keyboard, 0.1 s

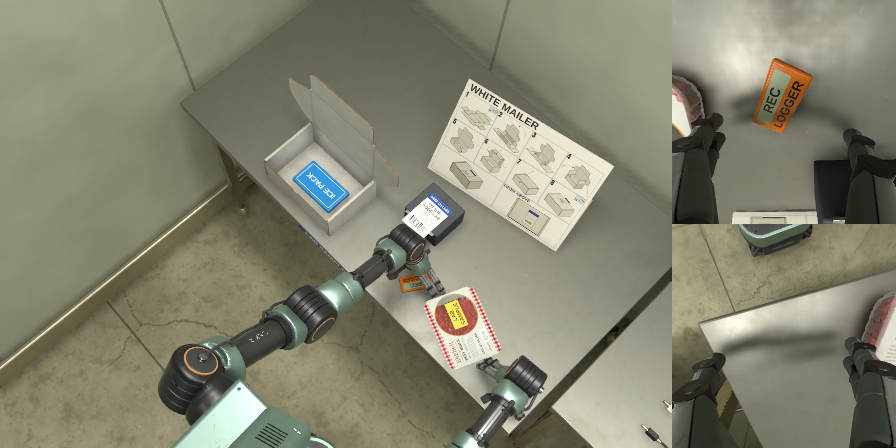R 337 1840 347, -5 100 7, -51 -9 86, 126, tips 0 -75 145, 12 74 147, -12 75 146. L 159 1840 658, 23 97 4, -51 8 86, 126, tips 0 75 145, 12 -74 146, -12 -74 146. Base. Camera 2672, -3 92 40, 100 4 0

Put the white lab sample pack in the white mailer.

R> d3 f1 w5 q2 L> a3 s5 k1 q2 j1
